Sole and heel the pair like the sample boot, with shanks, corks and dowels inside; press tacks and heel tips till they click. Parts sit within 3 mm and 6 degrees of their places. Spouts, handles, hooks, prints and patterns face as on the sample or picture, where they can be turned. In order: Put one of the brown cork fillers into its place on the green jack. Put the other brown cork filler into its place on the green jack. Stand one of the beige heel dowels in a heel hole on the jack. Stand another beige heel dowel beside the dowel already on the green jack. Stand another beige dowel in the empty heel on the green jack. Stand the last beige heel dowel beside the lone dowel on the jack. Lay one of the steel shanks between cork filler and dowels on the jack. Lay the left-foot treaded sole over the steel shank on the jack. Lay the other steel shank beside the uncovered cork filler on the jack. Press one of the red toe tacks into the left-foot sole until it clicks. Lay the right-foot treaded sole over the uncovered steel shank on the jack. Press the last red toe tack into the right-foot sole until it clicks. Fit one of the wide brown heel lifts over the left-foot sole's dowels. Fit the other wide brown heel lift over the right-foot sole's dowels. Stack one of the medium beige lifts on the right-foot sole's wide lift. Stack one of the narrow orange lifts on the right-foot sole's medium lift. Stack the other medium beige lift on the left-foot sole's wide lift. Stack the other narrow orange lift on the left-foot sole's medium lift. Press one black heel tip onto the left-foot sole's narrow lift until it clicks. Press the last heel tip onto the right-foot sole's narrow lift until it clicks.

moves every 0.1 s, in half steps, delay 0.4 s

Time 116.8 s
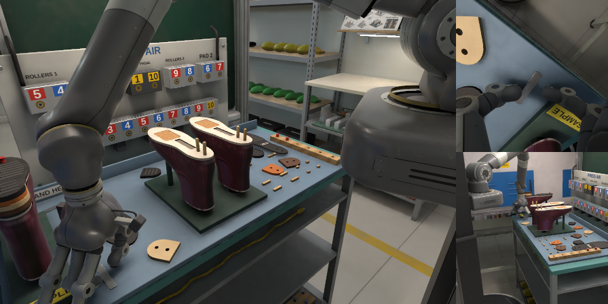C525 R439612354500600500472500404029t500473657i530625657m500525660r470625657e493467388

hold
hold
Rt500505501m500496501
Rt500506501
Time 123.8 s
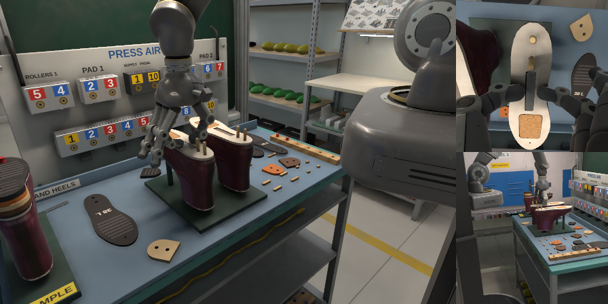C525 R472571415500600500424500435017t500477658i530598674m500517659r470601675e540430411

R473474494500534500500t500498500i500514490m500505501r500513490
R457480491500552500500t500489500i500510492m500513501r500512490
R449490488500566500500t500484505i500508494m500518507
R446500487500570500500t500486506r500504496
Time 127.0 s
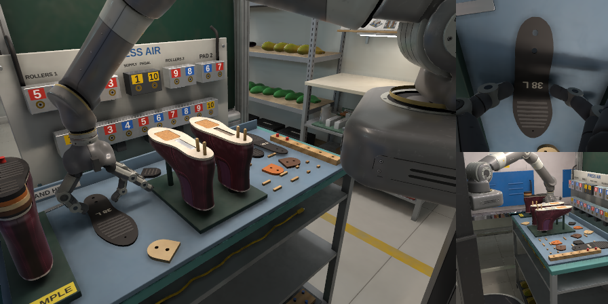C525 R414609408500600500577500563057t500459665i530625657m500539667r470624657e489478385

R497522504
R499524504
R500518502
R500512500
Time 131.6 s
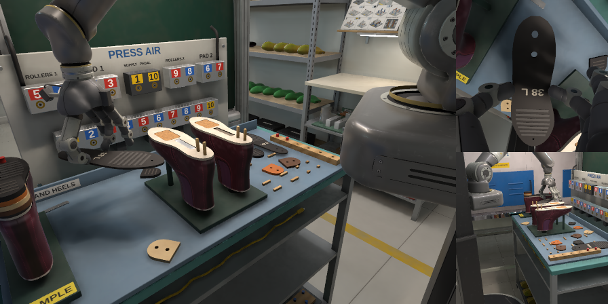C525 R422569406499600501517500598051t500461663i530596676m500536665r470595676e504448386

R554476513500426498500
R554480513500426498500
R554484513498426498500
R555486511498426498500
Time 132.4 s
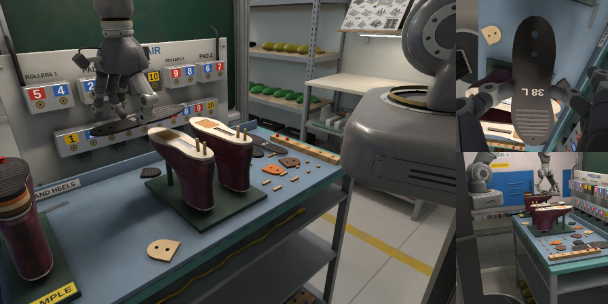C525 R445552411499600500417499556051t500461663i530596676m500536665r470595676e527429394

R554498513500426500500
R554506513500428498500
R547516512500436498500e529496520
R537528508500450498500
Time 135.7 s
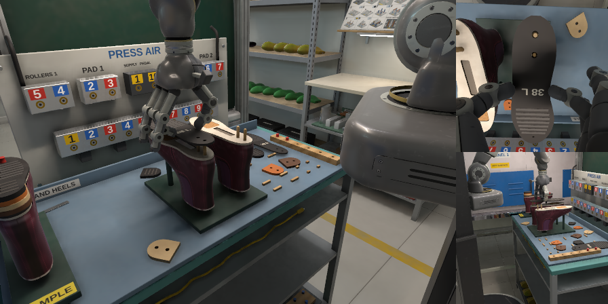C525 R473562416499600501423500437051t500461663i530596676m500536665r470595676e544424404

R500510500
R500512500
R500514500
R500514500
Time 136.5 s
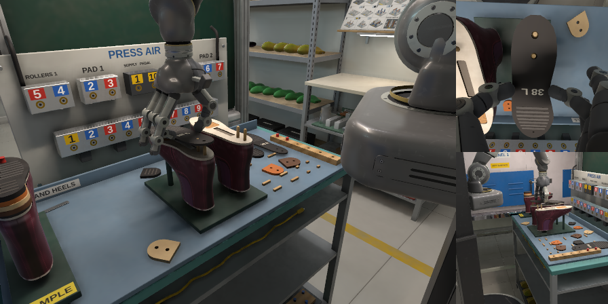C525 R472564417499600501423500437051t500461663i530596676m500536664r470595676e542426405

R500516500
R500514502
R502514502
R502516500
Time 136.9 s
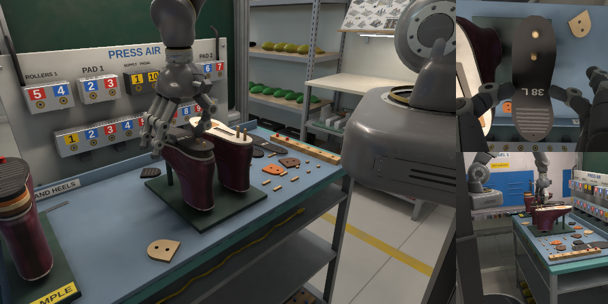C525 R472566417499600501423500437051t500461663i530595676m500536664r470595676e541427406

R500518500
R500500502500500500500
hold
Rt500514495m500478491
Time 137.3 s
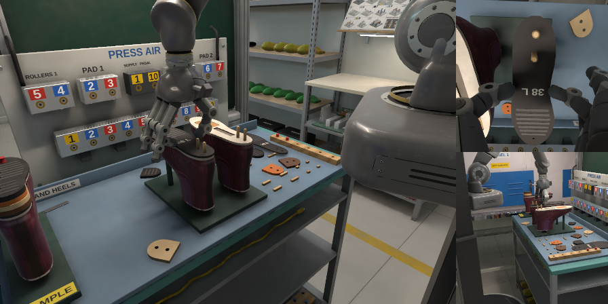C525 R472568417499600501423500437051t500462662i530595676m500536665r470594677e540427406

hold
hold
R500500500
hold
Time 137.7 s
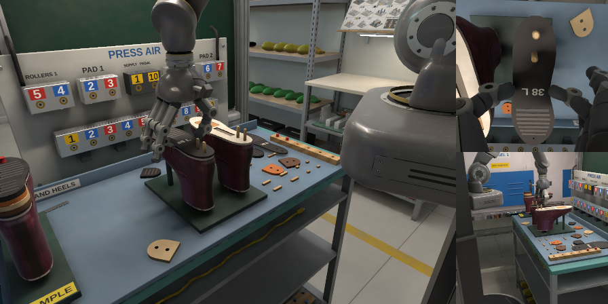C525 R472568417499600501423500437051t500462662i530595676m500536665r470594677e540427406

R502500500498502498500
hold
hold
hold
hold
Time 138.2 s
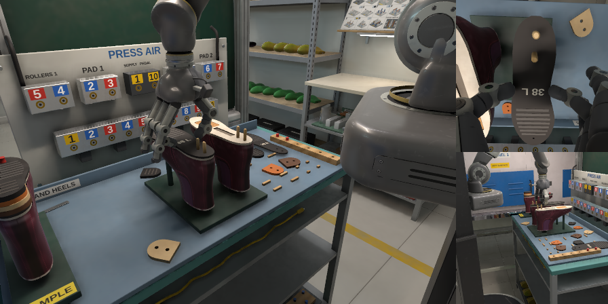C525 R472568417499600501423500437051t500462662i530595676m500536665r470594677e540427406

R500502500t500508497m500487496
R500500500t500501500m500499500
Rt500499501m500501502
Rt500499502m500502503
Rt500499502m500502503
hold
Rt500500501m500502502
Rm500502502
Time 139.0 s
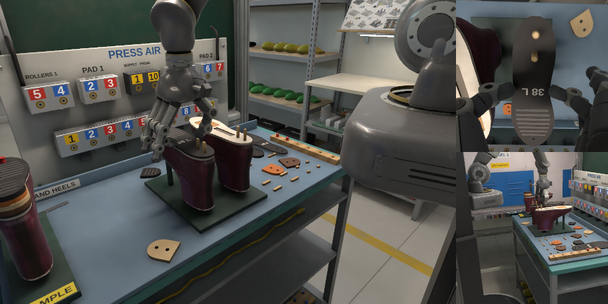C525 R472568417500600501422500437052t500461663i530595676m500536665r470594677e540427406

R500496500
R500482500t500499500m500501501
R500470500t500499501i500504498r500504498
R500460500t500498501i500516491m500500499r500516491
R490460498496506497500i500520489r500520489
R473472492491512494500t500499500i500519488r500520488
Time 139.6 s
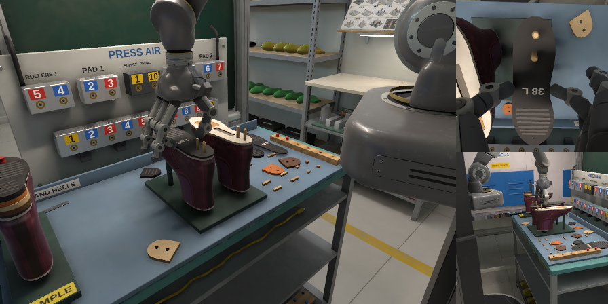C525 R472567417500600501422500437055t500460665i530595676m500539669r470594677e540427406

R451490488487520491500i500514489r500515489
R430508482486532491500i500509492m500501500r500510492
R415524478484540490500i500507494
R405538476483544492500r500503497
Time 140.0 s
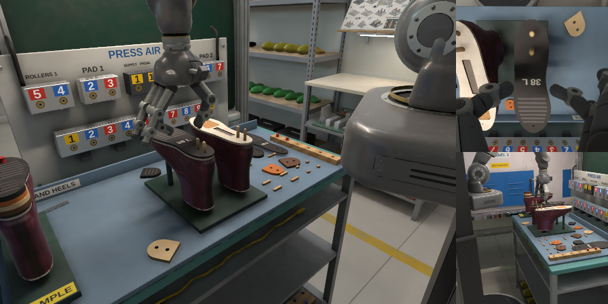C525 R471559416501600499420500440057t500459666i530612667m500539668r470611668e544424404

R404548478483544494500t500505494m500493492
R408556481480542498500t500512492m500488492r500501499
R411562484480540500500m500489494
R414568490482538500500m500491498
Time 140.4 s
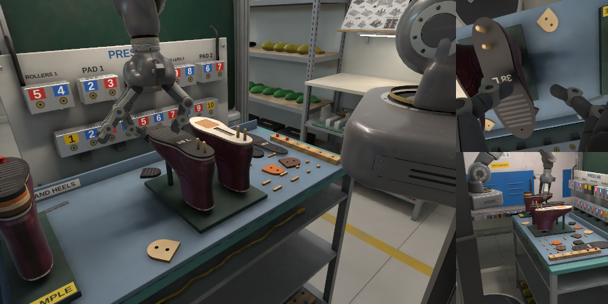C525 R455562412506599486407500462058t500458666i530623658m500539668r470624658e532434409

R416572491483536503500
R420576492483534505500t500502500m500495500
R422578494482534507500t500503501m500495500
R424578494482532507500t500507501
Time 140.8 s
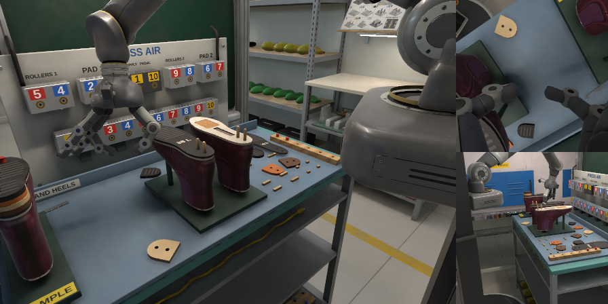C525 R434575407503595470400501494036t500469659i530624657m500528660r470622659e516452414

R432576494484526507500t500505500m500497500
R448572495486520507500t500504500
R464560497488514508500t500499500
R482542500493508507500t500503498i500497503m500493497r500500499
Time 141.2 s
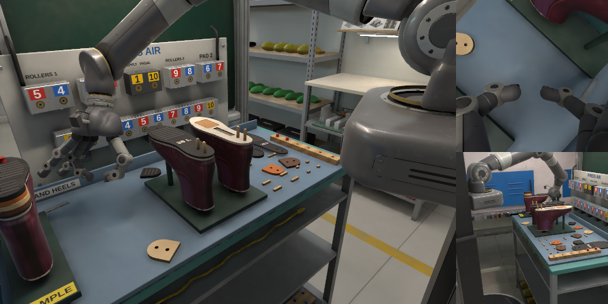C525 R416591405493590458402501520027t500472658i530624657m500522660r470623659e505475418

R493524503t500500499i500501500m500499500r500502498
R500510502t500505498i500497503m500493497r500500499
Rt500501501i500501499m500503502r500503497
Rt500501501
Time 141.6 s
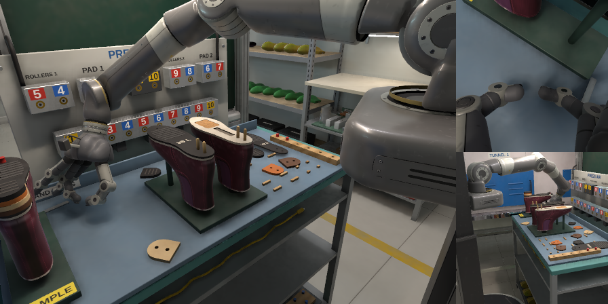C525 R405606403484585450405501532021t500476658i530624657m500520660r470623659e500496418

Rr500503497
hold
Rm500501500r500503497
R496508501r500504497
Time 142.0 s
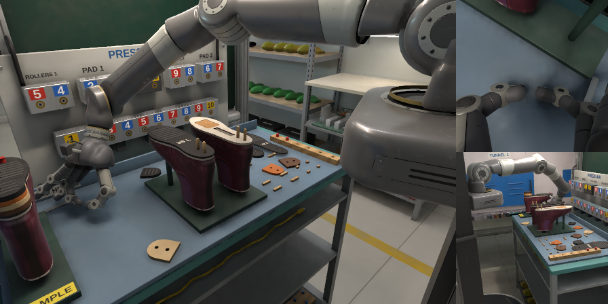C525 R405608404483585450406500533015t500478657i530623659m500516659r470619662e500499419

R491516502500502500500
R493518503
R498516502r500505496
R507508497r500505496
R516504493r500502498
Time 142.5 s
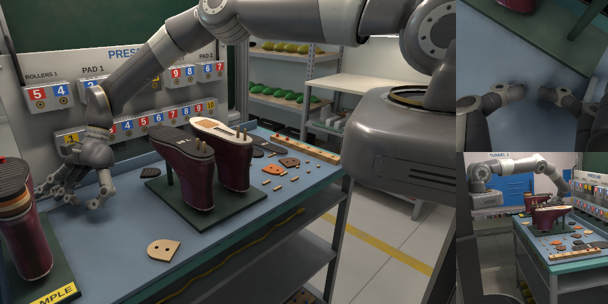C525 R405609404483585450406500533018t500478658i530623659m500519660r470617664e499500419

R522502490r500502498
R527500487r500505496
R530500486r500505495
R527500487r500503497
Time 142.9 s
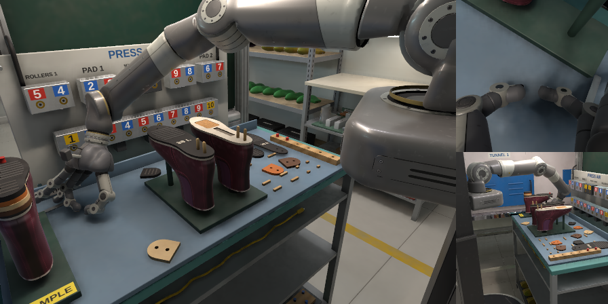C525 R404612404482585450406500534018t500478658i530623659m500519660r470623658e499502418

R523500486r500499501
R520500490r500497503
R513500495
Rr500497503
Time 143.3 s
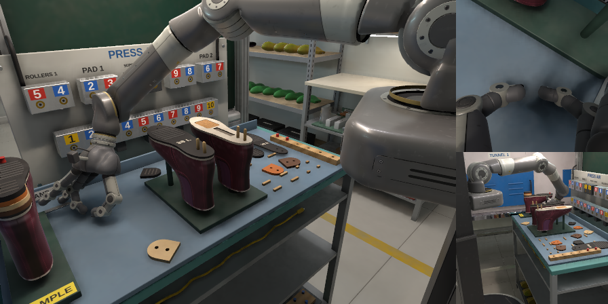C525 R410612401482585451406500534018t500478658i530623659m500519660r470626655e502496421

Rr500497503
hold
Rr500497503
hold
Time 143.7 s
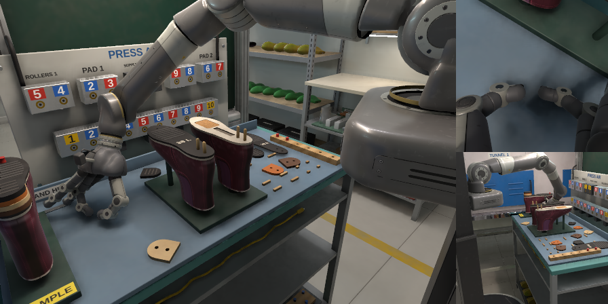C525 R414612399482585451406499534018t500478658i530623659m500519660r470627655e504492423

R498500500r500497502
R498496502
R498488502e505500505
R496478499500498500500e505490503
R484474501500496502500r500501499
R467474501502494502500r500502499
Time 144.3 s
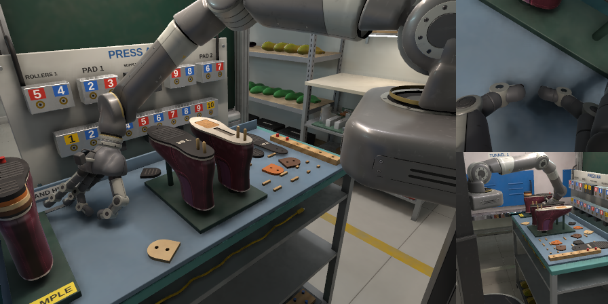C525 R414612399482585451406499534018t500478658i530623659m500519660r470625657e504492423

R457484499504490503500r500502499
R451494500505488503500
R453510499503484505500
R460524494503482505500
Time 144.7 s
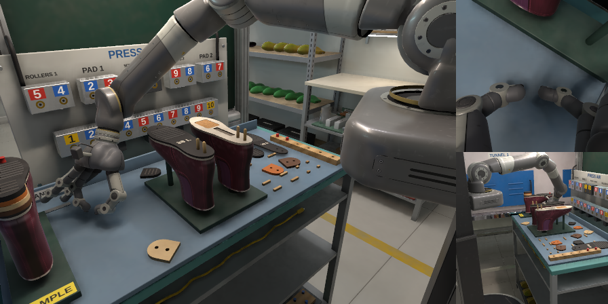C525 R412608400482585450405499532018t500478658i530623659m500519660r470623658e504491423

R475526493504484503500
R489520494502490502500
R496512499502496502500
hold
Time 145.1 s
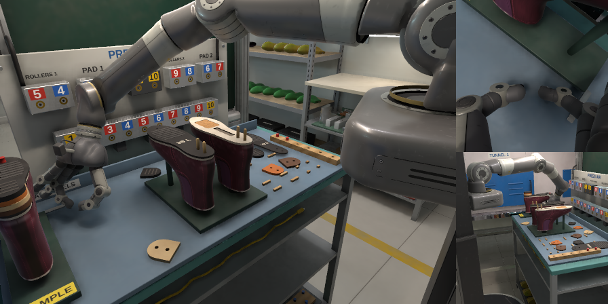C525 R402606399485586451403496523018t500478658i530623659m500520660r470625657e497500416

R500500500
R500500500500500500500
hold
hold
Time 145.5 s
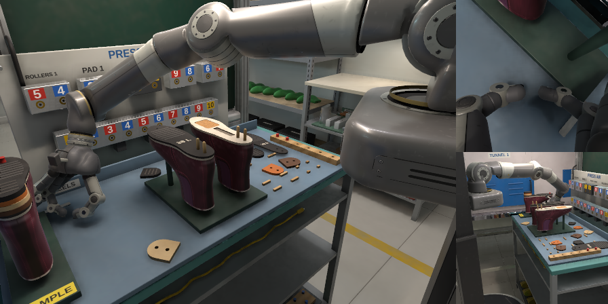C525 R399611398488586451401494514018t500478658i530623659m500520660r470625657e494510410

R514500511
R528500522
R538498532
R541500537
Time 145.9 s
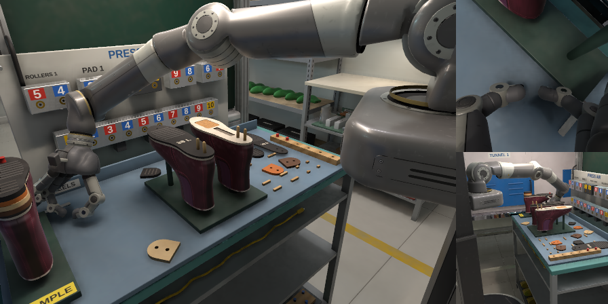C525 R398611398488586451401494514018t500478658i530623659m500520660r470625657e494510410

R536506532
R528512522
R516516511
R505516503
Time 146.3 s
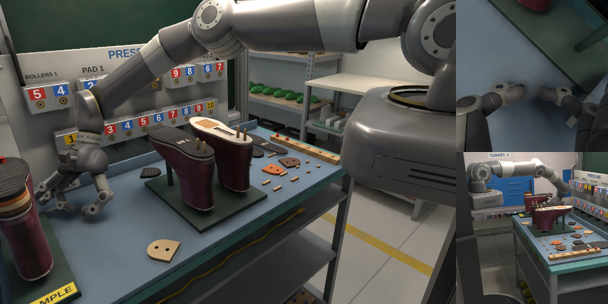C525 R404611403487586451401494514018t500478658i530623659m500520660r470625657e497505415

R505512497
R509504494r500502498
R518502491
R523502488
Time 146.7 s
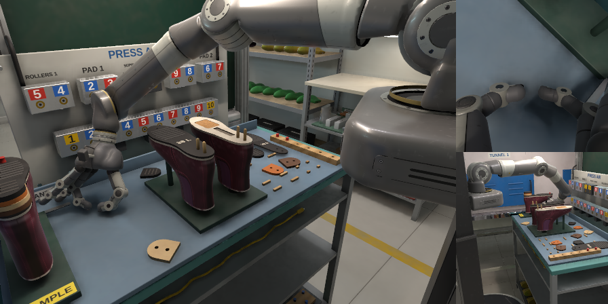C525 R410613408487586451401493514018t500478658i530623659m500520660r470625657e501503421

R525502489r500501499
R525502489
R520502490
R514502493t500498502
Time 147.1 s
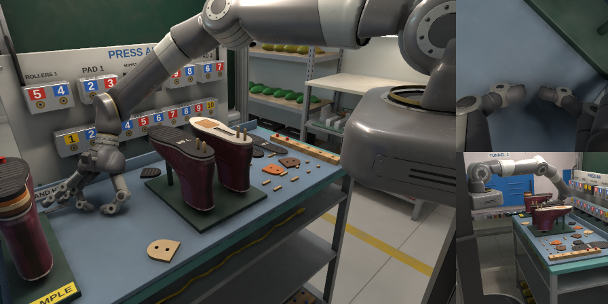C525 R412615407487586451401493514017t500479657i530623659m500520660r470626656e502501422

Rr500501499
R502502498t500497502
hold
hold
